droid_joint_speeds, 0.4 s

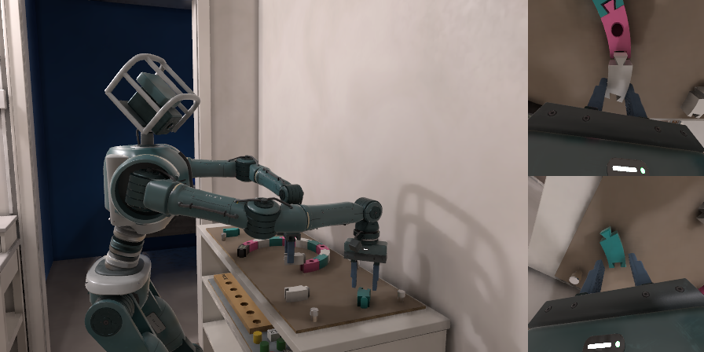R joints 78 24 -70 41 -108 91 133, 630 -278 57, 0 0 -100, -88 47 0, 44. L joints 89 4 -99 76 93 -81 -109, 468 -44 61, -2 0 -100, -2 -100 0, 32. Torso joints 399. Base. Camera 192 -1317 512, 15 98 -14, 99 -15 0

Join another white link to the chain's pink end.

[-0.07, -0.03, -0.02, -0.06, -0.01, -0.10, -0.03, 0.60, -0.06, -0.03, -0.10, -0.05, -0.02, 0.11, -0.02, 0.80, -0.003, 0.000, 0.000, 0.000]
